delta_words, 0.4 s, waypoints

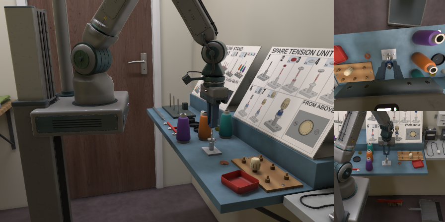R 144 261 865, 0 100 1, -24 -1 97, 20. Base. Camera 365, 0 25 97, 100 1 0

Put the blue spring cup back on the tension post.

R down 11 near 1 tipaway 0 close 20 B500500500
